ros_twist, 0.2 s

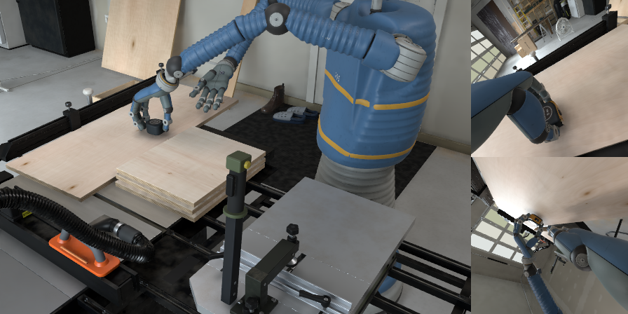R 656 -248 224, 32 67 67, 21 64 -74, 45, tips 92 165 118, 47 228 154, 8 245 163, -31 231 155. L 883 -90 59, -1 1 -100, -81 58 1, 68, tips 27 -27 198, 37 -121 200, 7 -121 200, -22 -115 194. Camera 841 1773 962, -14 -85 -50, -99 15 1

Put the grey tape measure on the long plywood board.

right_twist: {linear: {x: -0.001, y: 0.000, z: 0.000}, angular: {x: 0.00, y: 0.00, z: 0.00}}
right_gripper: {position: 0.046}
right_thumb: {thumb_x: 0.000, thumb_y: 0.000, thumb_z: 0.000}
right_index: {index_x: 0.000, index_y: 0.000, index_z: 0.000}
right_middle: {middle_x: 0.000, middle_y: 0.000, middle_z: 0.000}
right_ring: {ring_x: 0.000, ring_y: 0.000, ring_z: 0.000}
left_twist: {linear: {x: -0.002, y: 0.000, z: -0.026}, angular: {x: 0.00, y: 0.00, z: 0.00}}
left_gripper: {position: 0.054}
left_thumb: {thumb_x: 0.000, thumb_y: 0.000, thumb_z: 0.000}
left_index: {index_x: 0.000, index_y: 0.000, index_z: 0.000}
left_middle: {middle_x: 0.000, middle_y: 0.000, middle_z: 0.000}
left_ring: {ring_x: 0.000, ring_y: 0.000, ring_z: 0.000}
